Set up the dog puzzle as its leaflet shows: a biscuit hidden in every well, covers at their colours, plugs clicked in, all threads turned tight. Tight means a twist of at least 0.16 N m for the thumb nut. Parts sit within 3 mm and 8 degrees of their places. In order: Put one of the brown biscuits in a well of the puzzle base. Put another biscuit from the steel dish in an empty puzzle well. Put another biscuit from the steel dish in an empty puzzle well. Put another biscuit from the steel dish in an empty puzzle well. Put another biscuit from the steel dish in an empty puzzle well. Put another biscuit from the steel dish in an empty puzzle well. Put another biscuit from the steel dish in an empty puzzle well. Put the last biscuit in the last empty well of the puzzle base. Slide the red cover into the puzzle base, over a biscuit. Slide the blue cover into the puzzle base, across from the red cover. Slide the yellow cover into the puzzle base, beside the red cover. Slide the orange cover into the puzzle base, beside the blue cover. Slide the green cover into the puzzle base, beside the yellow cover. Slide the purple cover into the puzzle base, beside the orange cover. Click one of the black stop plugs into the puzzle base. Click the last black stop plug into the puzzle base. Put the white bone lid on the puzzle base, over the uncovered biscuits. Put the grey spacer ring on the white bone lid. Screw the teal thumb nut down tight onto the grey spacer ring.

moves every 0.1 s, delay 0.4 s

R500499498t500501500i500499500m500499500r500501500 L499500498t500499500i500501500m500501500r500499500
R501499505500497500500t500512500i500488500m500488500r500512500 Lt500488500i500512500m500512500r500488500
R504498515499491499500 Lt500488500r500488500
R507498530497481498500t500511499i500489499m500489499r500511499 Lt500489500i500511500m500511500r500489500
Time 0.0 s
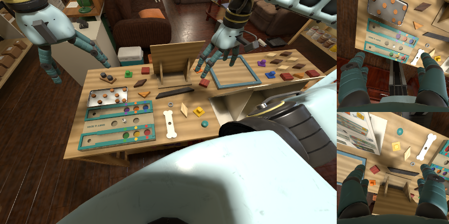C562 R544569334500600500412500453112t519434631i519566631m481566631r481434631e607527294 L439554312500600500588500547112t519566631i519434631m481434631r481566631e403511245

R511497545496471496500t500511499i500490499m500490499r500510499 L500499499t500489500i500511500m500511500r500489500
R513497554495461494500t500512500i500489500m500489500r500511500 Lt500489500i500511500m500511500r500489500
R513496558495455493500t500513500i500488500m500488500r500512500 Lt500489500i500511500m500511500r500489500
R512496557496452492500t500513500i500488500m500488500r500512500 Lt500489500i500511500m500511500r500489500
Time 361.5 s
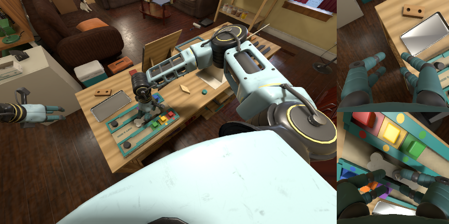C562 R479631321499600500463500407024t519480609i519520609m481520608r481480608e554548330 L377609302493590542599500517032t519524631i519477631m481476631r481524631e379543204

R573498539
R568498536
R560498531
R548498524
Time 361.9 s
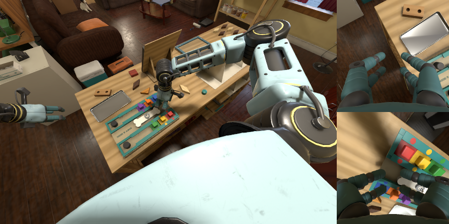C562 R502628334499600500463499407024t519480609i519520609m481520608r481480608e577546325 L377609302493591542599500517032t519524631i519477631m481476631r481524631e378543203

R535499517
R521499510
hold
hold
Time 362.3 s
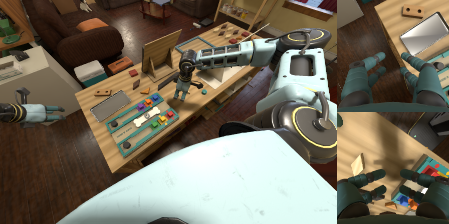C562 R523627346499600500463499407024t519480609i519520609m481520608r481480608e592547316 L377609302493590542599500517032t519524631i519477631m481476631r481524631e378543204

R501500500
hold
hold
Rt500498503i500502503m500502503r500499503
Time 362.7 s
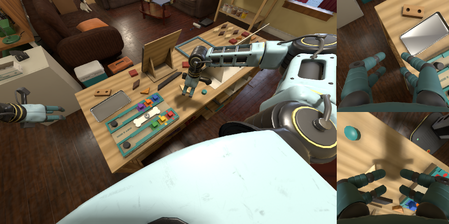C562 R530627349499600500463499407024t519480609i519520609m481520608r481480608e595547314 L377609302493591542599500517032t519524631i519477631m481476631r481524631e378543204

Rt500489513i500511513m500511513r500489513
Rt500474521i500528521m500528522r500472522
Rt500465518i500538518m500538519r500462519
Rt500467509i500533510m500533510r500467510
Rt500480501i500518502m500518502r500482502
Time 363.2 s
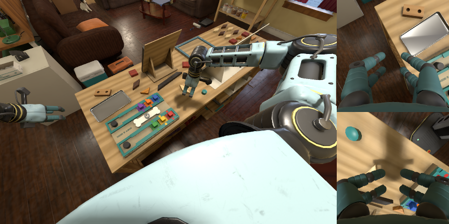C562 R531627349500600500463500407031t519476614i519523613m481523613r481477613e594547314 L377609302493591542599500517032t519524631i519477631m481476631r481524631e378543204

Ri500510499m500510499r500490499
hold
Ri500503500
R501499499t500512500i500487500m500488500r500512500
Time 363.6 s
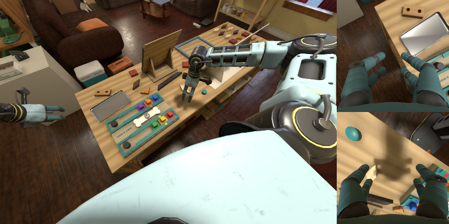C562 R531627349500600500463500407109t519436632i519561632m481562632r481438632e594547314 L377609302493591542599500517032t519524631i519477631m481476631r481524631e378543204

R503500500500499500500i500487500
R505501502500497500500t500511500i500489500m500488500r500512500
R508502503500496500500t500511500i500489500m500489500r500511500
R510502505500495500500t500511500i500489500m500489500r500511500
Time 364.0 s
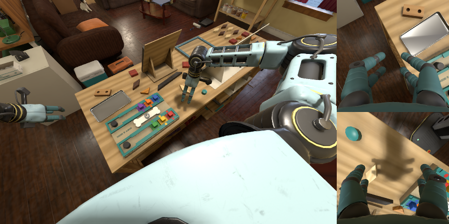C562 R531627349500600500463500407109t519437631i519563631m481563631r481437631e594547314 L377609302493591542599500517032t519524631i519477631m481476631r481524631e378543204

R512503506500493500500t500511500i500489500m500489500r500511500
R514503507500491500500t500511500i500489500m500489500r500511500
R516504507501489499500t500511500i500489500m500489500r500511500
R518504508501487499500t500511500i500489500m500489500r500511500
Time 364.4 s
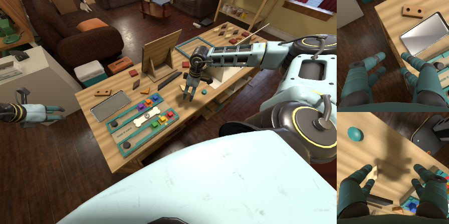C562 R533628351500600500467499406077t519454631i519547631m481548631r481452631e595548314 L377609302493591542599500517032t519524631i519477631m481476631r481524631e378543204

R519505509501486500500t500512500i500488500m500488500r500512500
R519505509500484500500t500507500i500488500m500488500r500512500
R519504510500484500500t500506500i500494500m500494500r500506500
R519504510500483500500t500501499m500497499
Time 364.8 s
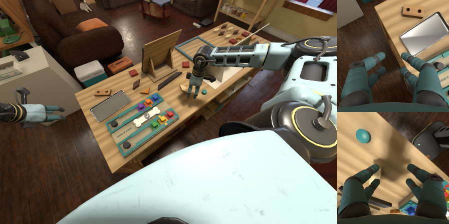C562 R538629353500600500478500402051t519467631i519535631m481535632r481465632e597548312 L377609302493591542599500517032t519524631i519477631m481476631r481524631e378543204

R519504510501483500500t500508498i500491497m500491497r500509497
R519505509501483500500t500501499i500498499m500498499r500502499
R519505509501484499500t500505499i500491498m500492498r500509498
R518505509500484499500t500498501i500502501m500501501r500499501
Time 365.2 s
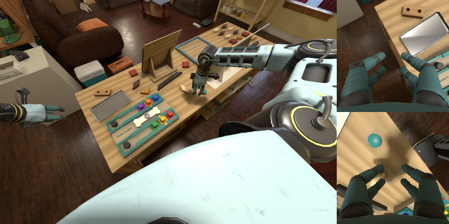C562 R544631357500600499497499400033t519476631i519525632m481525631r481474632e599549310 L377609302493591542599500517032t519524631i519477631m481476631r481524631e378543204

R518504509500484500500m500502501r500498501
R517504508500485500500e501498501
R516505508501487500500
R515505507501488500500
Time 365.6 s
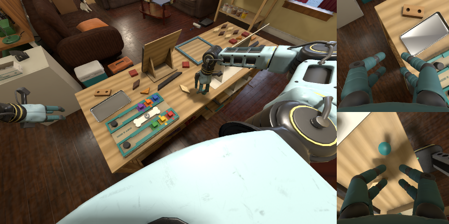C562 R550633361500600500516500401023t519480630i519519630m481519630r481481630e600549309 L377609302493591542599500517032t519524631i519477631m481476631r481524631e378543204

R514506506501489500500
R513506505500490499500
R511507505500492499500
R509507504500493500500
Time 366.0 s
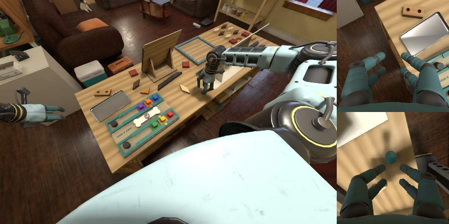C562 R555635364500600500532500405029t519478631i519522631m481522631r481478631e600549309 L377609302493591542599500517032t519524631i519477631m481476631r481524631e378543204

R507507503500495500500
R505506501501496500500
R503505500501497500500
hold
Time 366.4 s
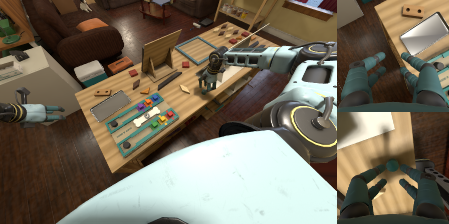C562 R559637366500600500542500409029t519478631i519523631m481522631r481478631e600549309 L377609302493591542599500517032t519524631i519477631m481476631r481524631e378543204

R500502499500499500500
R500500499
R500500499
hold
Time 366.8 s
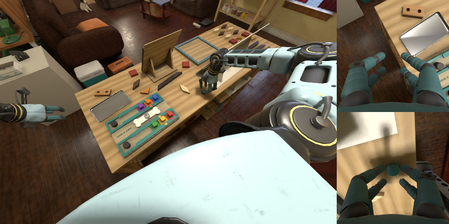C562 R561639366500600500546500411029t519478631i519523631m481522631r481478631e600550309 L377609302493591542599500517032t519524631i519477631m481476631r481524631e378543204

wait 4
R500499499
R499499498
hold
hold
hold
R500506499
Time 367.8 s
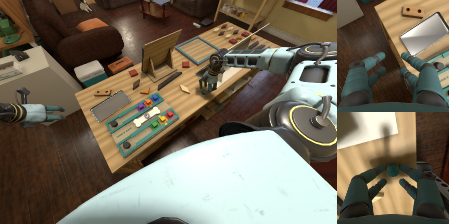C562 R561639366500600500546500411029t519478631i519523631m481522631r481478631e599550310 L377609302493591542599500517032t519524631i519477631m481476631r481524631e378543204

R500513499
R501516499
R500515499
R500509499
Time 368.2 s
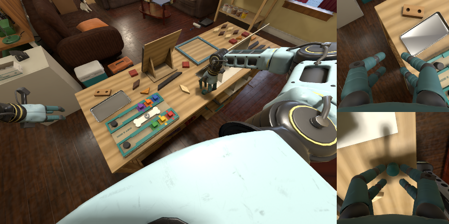C562 R560640366500600500546500411029t519478631i519523631m481522631r481478631e599550310 L377609302493591542599500517032t519524631i519477631m481476631r481524631e378543204

hold
hold
hold
hold
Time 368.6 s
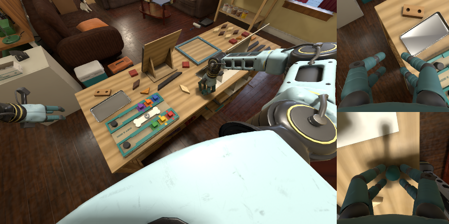C562 R560645366500600500546500411029t519478631i519523631m481522631r481478631e597551311 L377609302493591542599500517032t519524631i519477631m481476631r481524631e378543204

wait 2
Rt500505500i500495500m500490500r500505500
hold
Rt500505500i500495500m500495500r500505500
Rt500505500i500495500m500497500r500505500
Rt500505500i500495500m500498500r500505500
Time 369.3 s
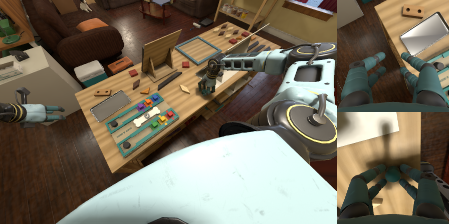C562 R560645366500600500546500411028t519478631i519522631m481522631r481478631e597551311 L377609302493591542599500517032t519524631i519477631m481476631r481524631e378543204

Rt500504499i500494498m500494498r500506498
Rt500511495i500482492m500482492r500517492
Rt500517491i500473485m500472485r500526486
R499494498500499500500t500514493i500479489m500479489r500519490
